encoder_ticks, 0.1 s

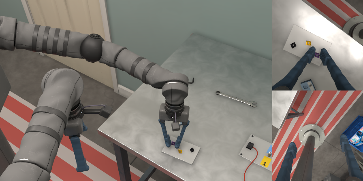R joints 102 38 -89 123 -114 112 -142, 399 -115 250, 0 0 -100, 18 -98 0, 124. L joints 70 10 -73 48 -133 98 -95, 667 62 23, -3 -19 -98, -99 16 0, 15. Camera 638 -670 1047, -8 70 -71, 100 5 -7
3210,2483,1037,3446,750,3326,430,124,2848,2165,1215,2590,539,3160,970,15

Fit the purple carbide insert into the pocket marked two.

3210,2483,1036,3446,750,3326,430,124,2847,2164,1216,2588,539,3158,968,9
